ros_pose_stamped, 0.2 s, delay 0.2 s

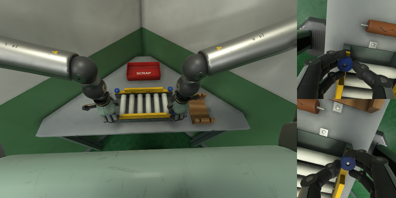R 359 -146 91, 1 0 -100, -94 -35 0, 24, tips 0 -19 145, 23 10 144, 0 23 147, -23 10 144. L 360 172 91, 0 -1 -100, 100 10 0, 24, tips 0 19 145, 23 -9 144, 0 -23 147, -23 -9 144. Base. Head -2 59. Camera 122 -2 635, 52 -2 -86, -3 -100 0
right_pose: {position: {x: 0.3595, y: -0.1461, z: 0.0913}, orientation: {x: -0.821, y: 0.571, z: -0.002, w: 0.002}}
right_gripper: {position: 0.0241}
right_thumb: {thumb_x: 0.0000, thumb_y: -0.0186, thumb_z: 0.1447}
right_index: {index_x: 0.0230, index_y: 0.0096, index_z: 0.1443}
right_middle: {middle_x: 0.0000, middle_y: 0.0232, middle_z: 0.1470}
right_ring: {ring_x: -0.0230, ring_y: 0.0103, ring_z: 0.1440}
left_pose: {position: {x: 0.3598, y: 0.1716, z: 0.0907}, orientation: {x: 0.672, y: 0.741, z: -0.002, w: 0.003}}
left_gripper: {position: 0.0242}
left_thumb: {thumb_x: 0.0000, thumb_y: 0.0187, thumb_z: 0.1446}
left_index: {index_x: 0.0230, index_y: -0.0095, index_z: 0.1437}
left_middle: {middle_x: 0.0000, middle_y: -0.0232, middle_z: 0.1473}
left_ring: {ring_x: -0.0230, ring_y: -0.0090, ring_z: 0.1441}
base: {forward: 0.0000, left: 0.0000, turn_left: 0.000}
head: {pan: -0.035, tilt: 1.027}

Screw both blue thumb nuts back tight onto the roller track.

right_pose: {position: {x: 0.3603, y: -0.1500, z: 0.0907}, orientation: {x: -0.487, y: 0.873, z: 0.000, w: 0.004}}
right_gripper: {position: 0.0091}
right_thumb: {thumb_x: 0.0000, thumb_y: -0.0047, thumb_z: 0.1397}
right_index: {index_x: 0.0230, index_y: 0.0073, index_z: 0.1431}
right_middle: {middle_x: 0.0000, middle_y: 0.0044, middle_z: 0.1411}
right_ring: {ring_x: -0.0230, ring_y: 0.0095, ring_z: 0.1436}
left_pose: {position: {x: 0.3584, y: 0.1703, z: 0.0901}, orientation: {x: 0.926, y: 0.377, z: 0.000, w: 0.003}}
left_gripper: {position: 0.0090}
left_thumb: {thumb_x: 0.0000, thumb_y: 0.0057, thumb_z: 0.1396}
left_index: {index_x: 0.0230, index_y: -0.0089, index_z: 0.1439}
left_middle: {middle_x: 0.0000, middle_y: -0.0053, middle_z: 0.1414}
left_ring: {ring_x: -0.0230, ring_y: -0.0082, ring_z: 0.1441}
base: {forward: 0.0000, left: 0.0002, turn_left: 0.000}
head: {pan: -0.036, tilt: 1.026}
